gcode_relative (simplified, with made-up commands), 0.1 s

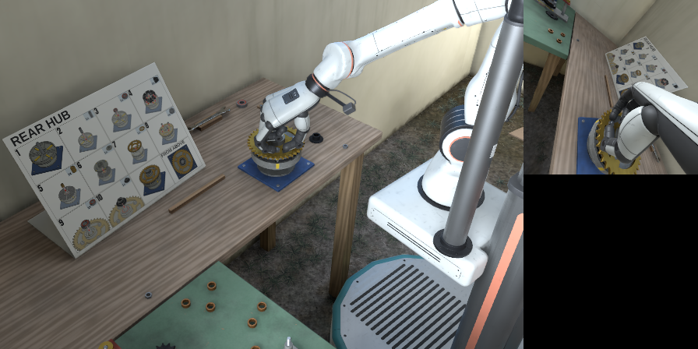R 390 312 91, 15 1 -99, 40 91 7, 3, tips 26 50 154, 25 87 158, 9 62 106, -14 57 94, -30 55 85. Base. Camera -480 1053 957, 61 -47 -64, -63 -78 -1

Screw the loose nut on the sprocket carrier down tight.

G91 G1 X3.3 Y1.8 Z-0.4 A0.0 B0.0 C0.0 S0.0
M100 (thumb) -0.4 2.4 -0.8
M100 (index) 0.9 -2.8 -1.6
M100 (middle) 0.9 0.6 -2.3
M100 (ring) 0.1 0.0 -1.3
M100 (little) -0.3 0.0 -2.1
